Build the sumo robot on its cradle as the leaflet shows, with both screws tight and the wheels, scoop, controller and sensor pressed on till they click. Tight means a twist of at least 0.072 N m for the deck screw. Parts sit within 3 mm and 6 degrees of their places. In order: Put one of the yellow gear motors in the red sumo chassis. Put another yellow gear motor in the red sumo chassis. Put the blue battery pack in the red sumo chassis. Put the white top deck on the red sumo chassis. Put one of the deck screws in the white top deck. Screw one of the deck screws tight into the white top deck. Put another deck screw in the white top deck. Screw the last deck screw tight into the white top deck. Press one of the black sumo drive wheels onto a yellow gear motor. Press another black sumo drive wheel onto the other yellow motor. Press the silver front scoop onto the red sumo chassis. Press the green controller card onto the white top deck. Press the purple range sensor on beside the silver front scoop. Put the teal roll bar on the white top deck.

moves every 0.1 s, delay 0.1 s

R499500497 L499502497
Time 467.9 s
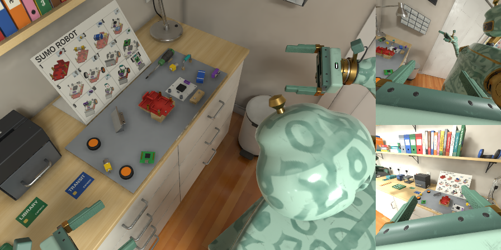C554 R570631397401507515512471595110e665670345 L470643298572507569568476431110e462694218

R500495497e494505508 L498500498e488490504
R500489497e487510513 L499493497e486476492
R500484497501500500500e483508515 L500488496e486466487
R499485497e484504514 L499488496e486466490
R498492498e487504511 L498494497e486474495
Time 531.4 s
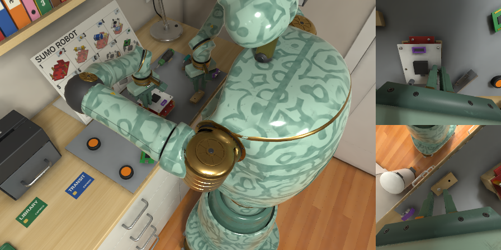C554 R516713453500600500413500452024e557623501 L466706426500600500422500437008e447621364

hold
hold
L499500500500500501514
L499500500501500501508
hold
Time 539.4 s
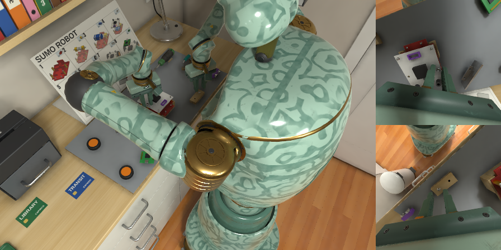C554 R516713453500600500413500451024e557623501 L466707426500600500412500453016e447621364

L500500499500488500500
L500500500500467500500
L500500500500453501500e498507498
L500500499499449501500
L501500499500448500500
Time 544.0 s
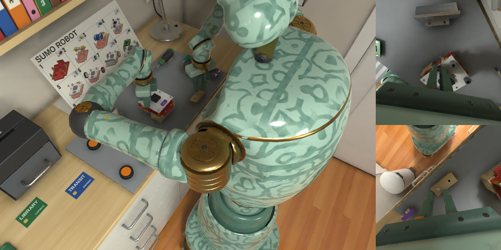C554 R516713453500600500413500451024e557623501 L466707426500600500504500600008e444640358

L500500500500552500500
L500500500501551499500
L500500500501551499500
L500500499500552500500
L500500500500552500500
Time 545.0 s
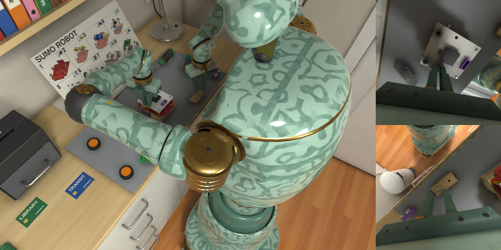C554 R516713453500600500413500451024e557623501 L466707426500600500591500458008e445628361

L500501500500551500500
L500501500500551499500
L500501500500552499500
L500501500501552500500
L500501500501551500500
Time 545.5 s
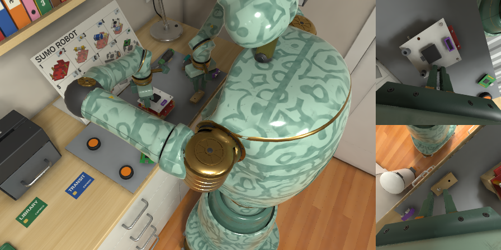C554 R516713453500600500413500452024e557623501 L466707426500600500516500401008e446624363

L500501500500552499500
L500501499500552499500
L500501499500552500500
L500501499500548500500
L500501499500530500500
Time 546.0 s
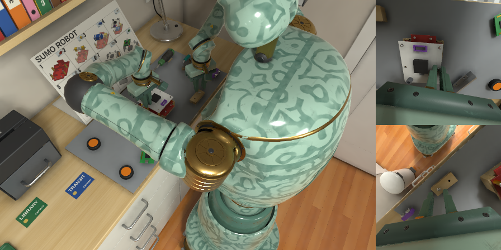C554 R516713453500600500413500452024e557623501 L466707426500600500427500432008e447621364

hold
hold
hold
L500501499500500500514
L500501499500500500508
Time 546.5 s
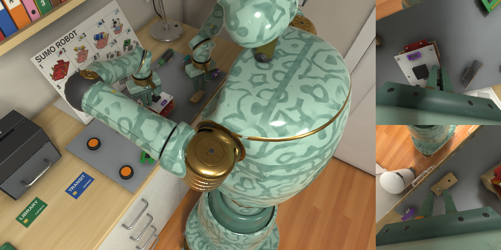C554 R516713453500600500413500452024e557623501 L466707426500600500411500454008e447620364

hold
hold
L500501500499487500500
L500501500499467500500
L500501500500453501500
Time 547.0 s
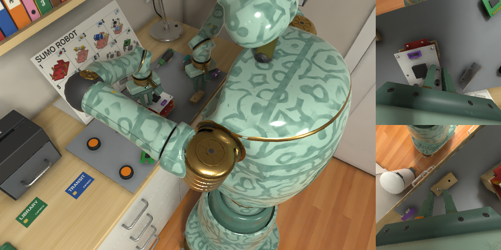C554 R516713453500600500413500452024e557623501 L466707426500600500418500442016e447621364

L500501500500448501500e497509496
L500501500500447500500
L499501500500447500500
L499501500499448501500
L500501500499448501500
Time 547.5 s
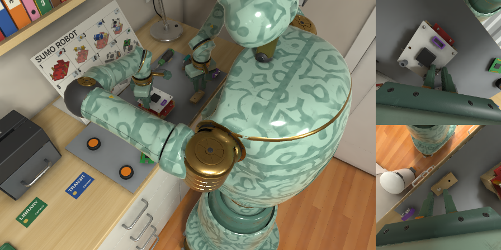C554 R516713453500600500413500452024e557623501 L466707426500600500502500400016e446624362

L499501499500448501500
L499501499500448500500
L499501499500448500500
L500501499500448501500
L500501499499448501500
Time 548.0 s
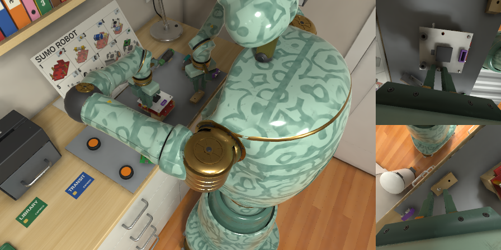C554 R516713453500600500413500451024e557623501 L466707426500600500584500446016e445628361

L500501500499449500500
L500501500500448500500
L500501499500448501500
L501501499499448500500
L501501499499448500500
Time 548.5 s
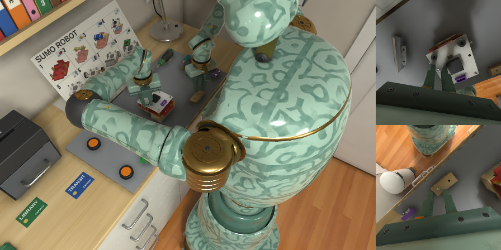C554 R516713453500600500413500451024e557623501 L466707426500600500592500540016e445632360

L500501500500448501500
L500501500500449501500
L500501500499449500500
L500501500499448500500e501516497
L499501500500448501500
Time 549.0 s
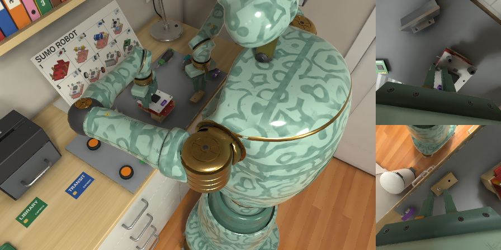C554 R516713453500600500413500452024e557623501 L466707426501600500518500598016e444638359

L499501499499449501500
L500501499499449501500
L500501500499448501500
L500501500500448500500
L500501500500448500500
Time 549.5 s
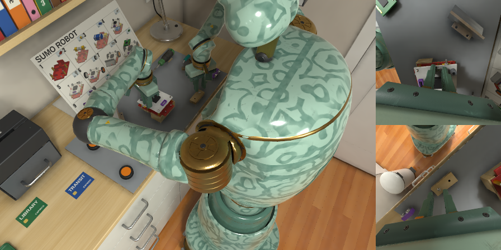C554 R516713453500600500413500452024e557623501 L466707426500600500428500570016e445645357

L500501499499460500500
L500501499499481500500
hold
hold
L500501499500501500484
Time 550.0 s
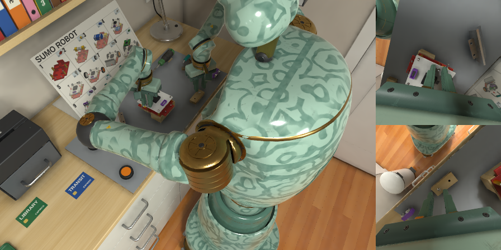C554 R516713453500600500413500452024e557623501 L466707426500600500404500529016e446650357

hold
hold
hold
L500501499500504500500
L500501499500522500500
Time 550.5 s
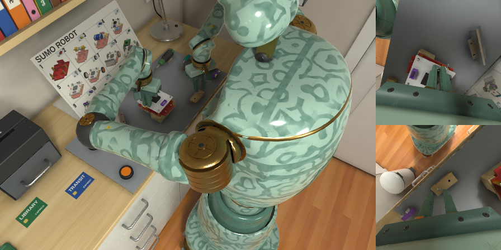C554 R516713453500600500413500451024e557623501 L466707426500600500405500530008e446650357

L500501499500542500500
L500501499500552500500
L500501499500553500500
L500501499500553500500
L500501499500553500500
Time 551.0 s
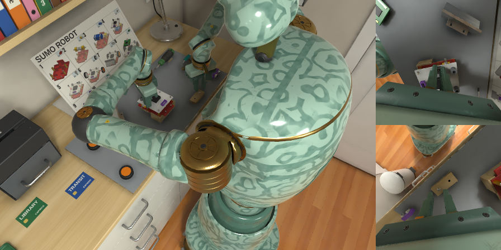C554 R516713453500600500413500451024e557623501 L466707426500600500455500589008e445644357

L500501499500553500500
L500501500500553499500
L500501500500553499500
L500501500500553500500
L500501500501554500500
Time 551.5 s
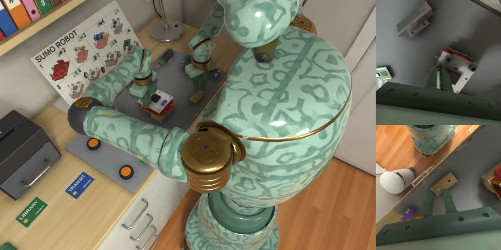C554 R516713453500600500413500451024e557623501 L466707426500600500549500587008e444637359

L500501500501553500500
L500501500500553500500
L500501500500553499500
L500501500500553499500
L500501500501553500500
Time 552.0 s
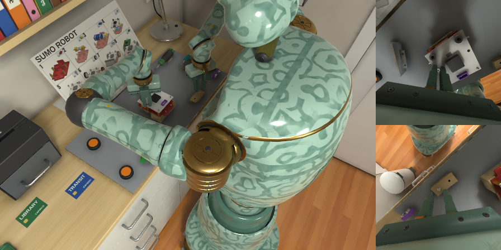C554 R516713453500600500413500451024e557623501 L466707426500600500600500508008e445631360

L500501500501553499500
L500501500500553499500
L500501500500553500500
L500501500500553500500
L500501500500553499500
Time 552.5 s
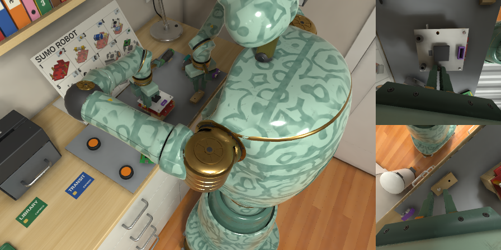C554 R516713453500600500413500452024e557623501 L466707426500600500562500421008e446627362

L500501500500553499500
L500501500501553500500
L500501500501553500500
L500501500500553499500
L500501499500552499500
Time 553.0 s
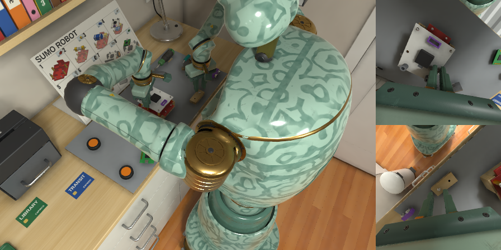C554 R516713453500600500413500452024e557623501 L466707426500600500468500405008e446623363

L500501499500552500500
L500501499500549500500
L500501499500531500500
L500501499500512500500
hold
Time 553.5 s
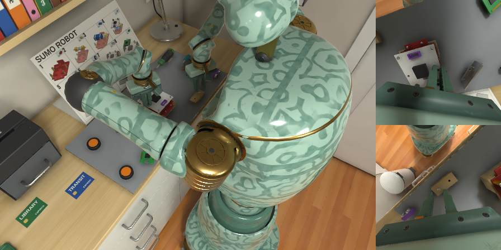C554 R516713453500600500413500452024e557623501 L466707426500600500412500452008e447620364

hold
L500501499500500500514
L500501499500500500508
L499501499499497500500
L500501500499478500500
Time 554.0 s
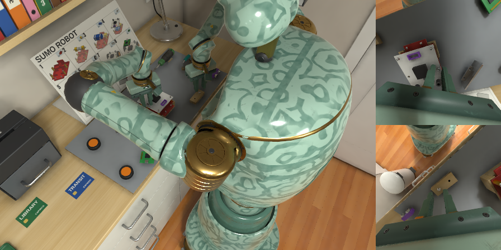C554 R516713453500600500413500451024e557623501 L466707426500600500412500452016e447620364

L501501500500458501500
L500501500500449501500
L500501500500447500500
L499501500500447500500e497510497
L499501500499447501500
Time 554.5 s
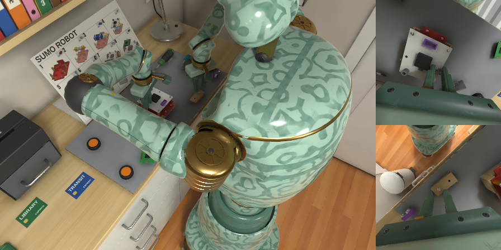C554 R516713453500600500413500451024e557623501 L467707426500600500474500403016e447622363

L499501500499446501500
L500501500500447501500
L499501499500447501500
L500501499500447500500
L500501499500448500500
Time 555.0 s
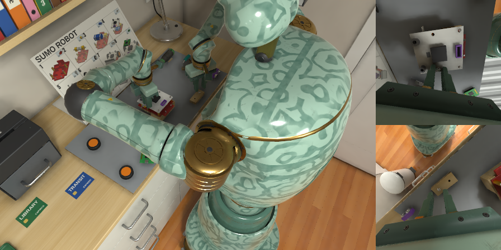C554 R516713453500600500413500452024e557623501 L466707426500600500568500427016e446626362

L500501499499448501500
L500501499499447501500
L500501499499447500500
L500501499500446500500
L500501499500447501500
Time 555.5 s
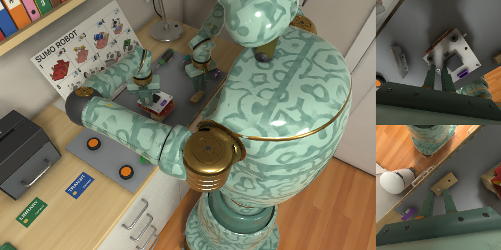C554 R516713453500600500413500452024e557623501 L466707426500600500598500518016e445631361

L500501499499447501500
L501501499499447500500e499515496
L500501500500448500500
L500501500500447501500
L500501500499447501500
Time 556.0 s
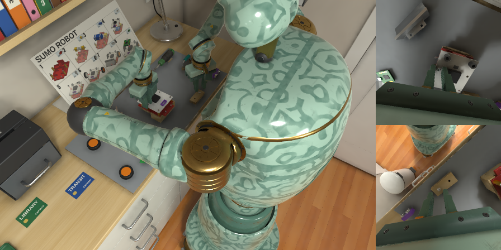C554 R516713453500600500413500451024e557623501 L466707426500600500537500593016e444637358

L500501500499447500500
L500501500499447500500
L499501500499447501500
L500501500499447501500
L500501499500450501500
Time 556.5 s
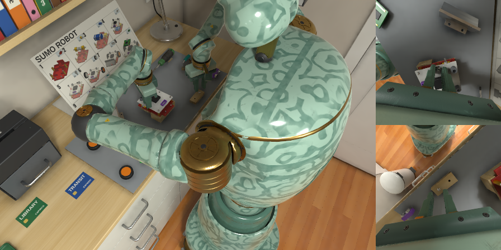C554 R516713453500600500413500452024e557623501 L466707426500600500442500581016e445644358

L500501499500469500500
hold
hold
hold
L499501500500500500484
hold
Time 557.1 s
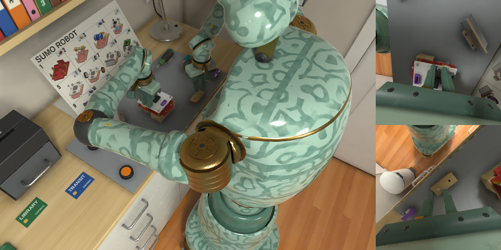C554 R516713453500600500413500452024e557623501 L466707426500600500416500554016e445647357

L500501499
hold
L500501499500513500500
L500501499500535500500
L500501499500549500500
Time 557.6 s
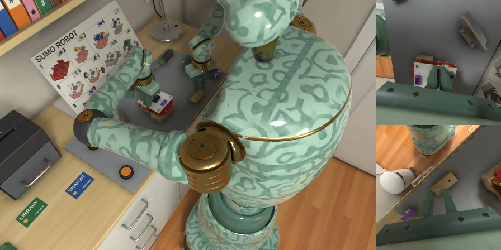C554 R516713453500600500413500452024e557623501 L466707426500600500424500565008e445647357

L500501499500554500500
L500501499500555500500
L500501499500555500500
L500501500500554500500
L500501500500555500500
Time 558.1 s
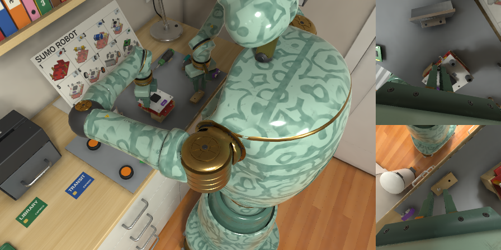C554 R516713453500600500413500451024e557623501 L466707426500600500513500599008e444640358

L500501500500555500500
L500501500500554499500
L500501500500554499500
L500501500501554500500
L500501500501555500500
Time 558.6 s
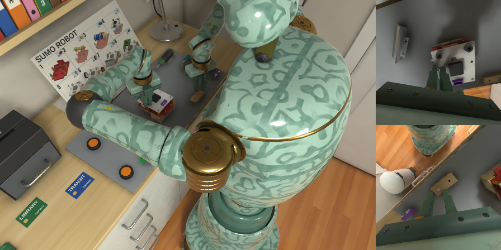C554 R516713453500600500413500451024e557623501 L466707426500600500591500541008e445633360

L500501500500555499500
L500501500500554499500
L500501500501555499500
L500501500501555499500
L500501500500555500500
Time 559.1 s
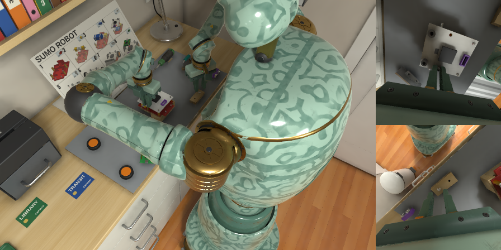C554 R516713453500600500413500451024e557623501 L466707426500600500583500444008e445628361

L500501500500554500500
L500501500500554500500
L500501500500554499500
L500501500500555499500
L500501500501555499500
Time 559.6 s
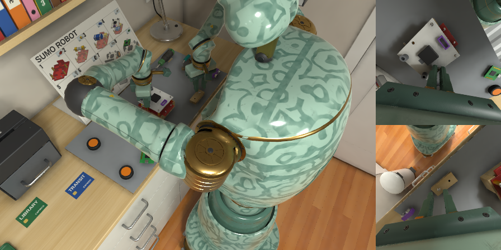C554 R516713453500600500413500452024e557623501 L466707426500600500497500400008e446624363

L500501499501554500500
L500501499500554500500
L500501499500555500500
L501501499500543500500
L500501499499521500500
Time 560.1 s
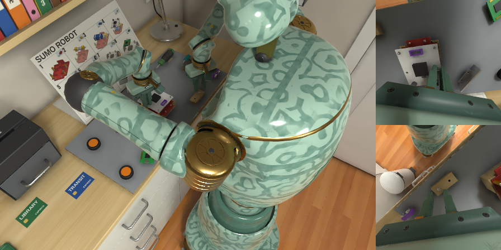C554 R516713453500600500413500452024e557623501 L466707426500600501415500448008e447621364

L500501499
hold
hold
L500501499500501500515
L500501499500501500508
hold
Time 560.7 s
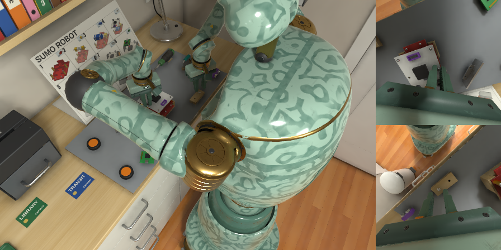C554 R516713453500600500413500451024e557623501 L466707426500600500410500457021e447620364

L501501500500500500500
hold
hold
L501501500500491500500
L501501500500476500500
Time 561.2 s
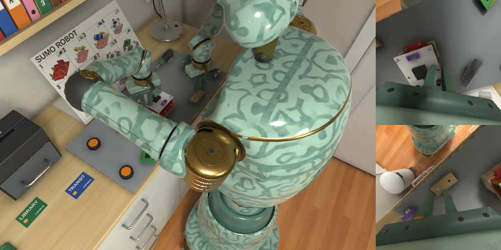C554 R516713453500600500413500451024e557623501 L466707426500600500410500455016e447620364

L500501500500466500500
L499501500499462500500
L499501500499461501500
L499501500500461501500
L500501500500470501500
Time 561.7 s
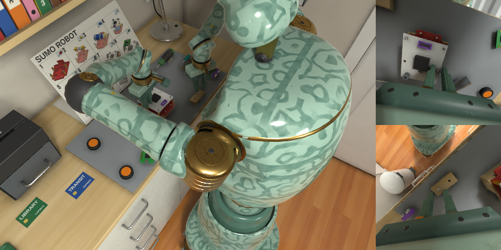C554 R516713453500600500413500452024e557623501 L466707426500600500456500410016e447622364

L499501500500486500500
L499501500
hold
L499501500500500501500
hold
hold
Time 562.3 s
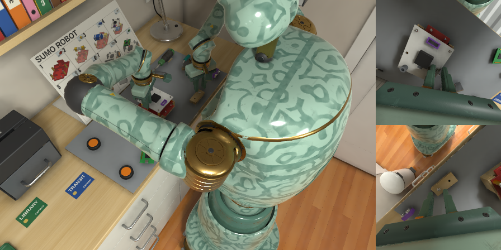C554 R516713453500600500413500452024e557623501 L466707426500600500475500403016e447622363

L499501499500500500484
hold
hold
hold
R500504499 L499501499499511500500
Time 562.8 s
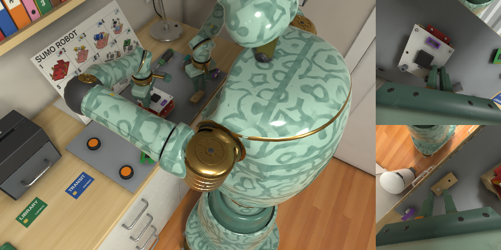C554 R516713453500600500413500452024e557623501 L466707426500600501476501403008e446622363

R499512498 L499501499500530500500
R499514498 L500501499500543500500
R500510498 L500501499500547500500
R500505499 L500501499499548500500
R500502500 L500501499500547500500
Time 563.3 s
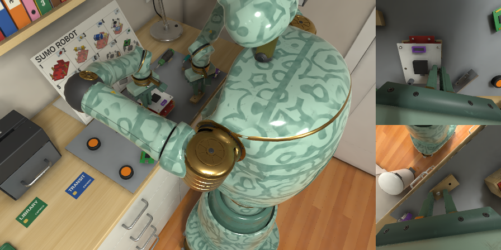C554 R516718452500600500413500451024e555626500 L466707426500600501423500437008e447621363

L500501499500537499500
L500501499499519500500
hold
hold
R500501499 L500501499500501500514
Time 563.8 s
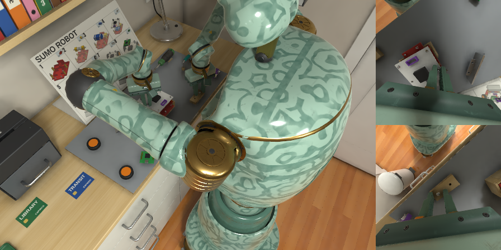C554 R516718452500600500413500451024e555627500 L466707426500600500404500473008e448619365

L500501499500501500508
R500501500
L500501500500500500500
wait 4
R500500500 L500497500
L500493500500497500500
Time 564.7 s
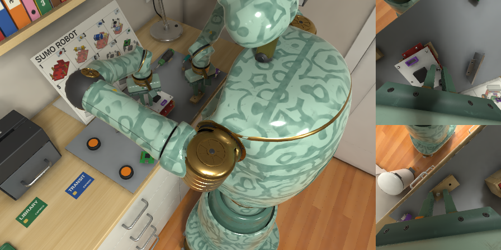C554 R516718452499600500413500451024e555627500 L466707426500600500403500474016e448619364

L500493500500479500500
L500497500500460500500
L500500500500451501500
L500500500500449501500
L501499500500449500500e497508497
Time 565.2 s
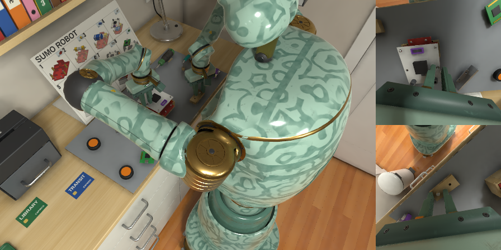C554 R516718452500600500413500451024e555627500 L466705426500600500428500430016e447619364

L501499500500450500500
L500500499500450500500
L500500499500450501500
L501500500500450501500
L501500500500450501500
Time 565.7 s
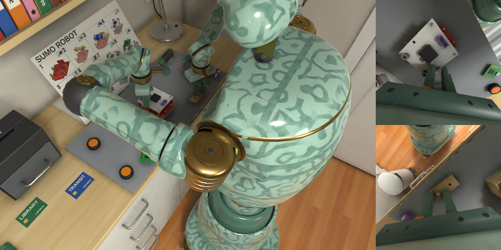C554 R516718452500600500413500451024e555627500 L466705426500600500516500401016e446623362

L500500500500449500500
L500499500500449500500
L500499500500449500500
L500500499499450501500
L501500499499450501500
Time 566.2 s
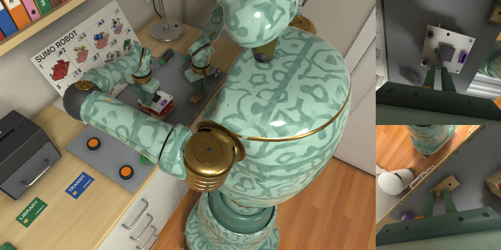C554 R516718452500600500413500451024e555627500 L466705426500600500590500457016e445626361

L501500500500450501500
L500500500500449501500
L500500499500449501500
L501499500500450501500
L501500500500450500500
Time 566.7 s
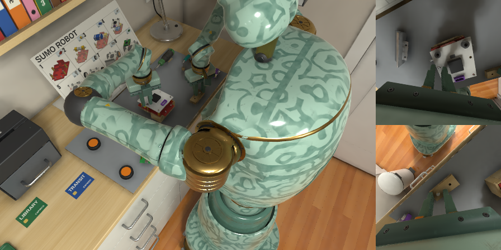C554 R516718452500600500413500451024e555627500 L466705426500600500587500549016e444630360

L500500500500449500500
L500500499500453501500
L500499499499471500500
L500499500500490500500
hold
